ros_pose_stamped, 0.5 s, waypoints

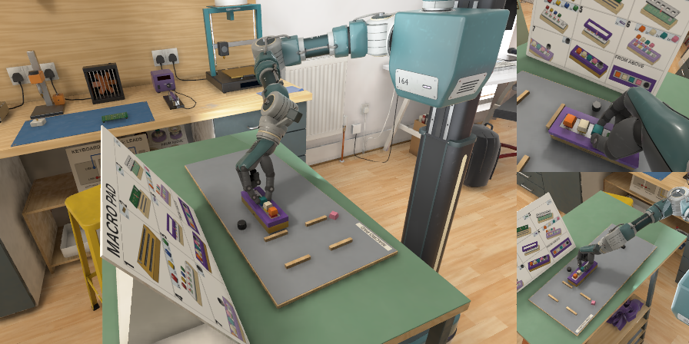R 570 26 57, 2 43 -90, 100 0 2, 4, tips 17 32 124, 16 58 125, 7 45 65, -10 43 57, -22 41 52. Base. Camera 846 636 501, -36 -80 -49, -90 44 -6
pose: {position: {x: 0.5696, y: 0.0259, z: 0.0574}, orientation: {x: -0.690, y: -0.690, z: -0.162, w: 0.149}}
gripper: {position: 0.0045}
thumb: {thumb_x: 0.0167, thumb_y: 0.0321, thumb_z: 0.1242}
index: {index_x: 0.0158, index_y: 0.0583, index_z: 0.1250}
middle: {middle_x: 0.0067, middle_y: 0.0449, middle_z: 0.0645}
ring: {ring_x: -0.0097, ring_y: 0.0427, ring_z: 0.0573}
little: {little_x: -0.0219, little_y: 0.0414, little_z: 0.0519}
base: {forward: 0.0000, left: 0.0000, turn_left: 0.000}

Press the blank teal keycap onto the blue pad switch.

pose: {position: {x: 0.5696, y: 0.0259, z: 0.0614}, orientation: {x: -0.688, y: -0.692, z: -0.157, w: 0.153}}
gripper: {position: 0.0078}
thumb: {thumb_x: 0.0167, thumb_y: 0.0300, thumb_z: 0.1242}
index: {index_x: 0.0157, index_y: 0.0613, index_z: 0.1253}
middle: {middle_x: 0.0067, middle_y: 0.0449, middle_z: 0.0655}
ring: {ring_x: -0.0098, ring_y: 0.0427, ring_z: 0.0573}
little: {little_x: -0.0219, little_y: 0.0414, little_z: 0.0529}
base: {forward: 0.0001, left: 0.0001, turn_left: 0.001}
